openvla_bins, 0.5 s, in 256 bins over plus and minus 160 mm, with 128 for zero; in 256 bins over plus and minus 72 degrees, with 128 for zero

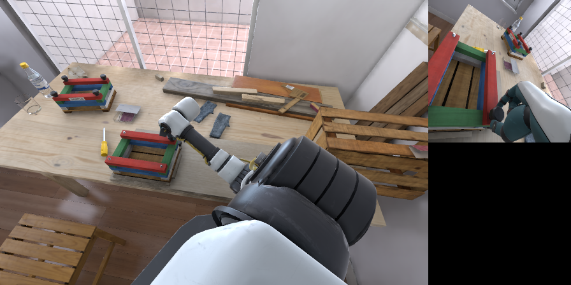R -185 -29 806, 0 59 81, -83 -46 33, 12, tips 15 29 124, 16 68 125, 6 44 68, -10 40 60, -21 40 55. Base. Head -51 54. Camera 793, 0 -59 -81

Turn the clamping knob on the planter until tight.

128 129 128 128 169 185 0 128 128 128 128 128 128 128 128 125 128 129 127 128 129 126 128 128 128 128 128
